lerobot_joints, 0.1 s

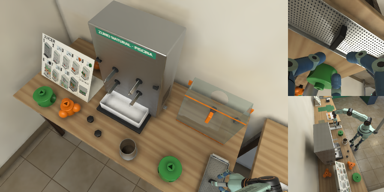R joints 61 62 46 29 88 132, 339 -496 91, 16 44 -89, -93 37 1, 40, tips 0 -28 147, 25 14 147, -24 14 147. Torso joints 198. Base. Camera 156 -135 1095, 53 4 -84, 10 -100 2
{"j1.pos": 61.5, "j2.pos": 62.0, "j3.pos": 45.8, "j4.pos": 29.3, "j5.pos": 87.8, "j6.pos": 132.4, "grip.pos": 28, "thumb_x.pos": 0.0, "thumb_y.pos": -28.2, "thumb_z.pos": 146.6, "index_x.pos": 24.6, "index_y.pos": 14.0, "index_z.pos": 147.0, "middle_x.pos": -24.3, "middle_y.pos": 14.5, "middle_z.pos": 146.8, "t1.pos": 198.4, "forward.pos": 0.0, "left.pos": 0.0, "turn_left.pos": 0.0}

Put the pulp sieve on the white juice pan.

{"j1.pos": 61.7, "j2.pos": 63.0, "j3.pos": 46.3, "j4.pos": 29.9, "j5.pos": 86.3, "j6.pos": 132.3, "grip.pos": 28, "thumb_x.pos": 0.0, "thumb_y.pos": -28.6, "thumb_z.pos": 146.7, "index_x.pos": 24.6, "index_y.pos": 14.3, "index_z.pos": 147.0, "middle_x.pos": -24.2, "middle_y.pos": 14.4, "middle_z.pos": 146.8, "t1.pos": 198.5, "forward.pos": 0.0, "left.pos": 0.0, "turn_left.pos": 0.0}
